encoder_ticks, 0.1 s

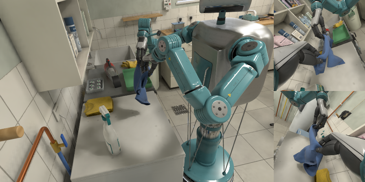R joints 65 31 -33 117 75 -91 6, 439 -82 1188, 7 14 -99, 48 86 16, 0, tips 17 55 122, 22 71 125, 4 65 126. L joints 65 32 -33 118 76 -89 7, 437 87 1189, 8 -15 -98, -50 85 -17, 0, tips 13 -49 123, 19 -64 126, 5 -65 125. Torso joints 374. Base. Camera 578 795 1555, -8 -84 -53, -98 16 -10
2791,2396,1676,3380,2905,1018,2122,0,17,55,122,22,71,125,4,65,126,2788,2418,1676,3396,2910,1034,2133,0,13,-49,123,19,-64,126,5,-65,125,374,0,0,2048

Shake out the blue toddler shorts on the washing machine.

2792,2400,1679,3380,2906,1014,2120,0,19,77,109,20,49,119,4,53,121,2789,2422,1678,3396,2911,1028,2131,0,19,-77,108,20,-38,116,5,-56,121,374,0,0,2048
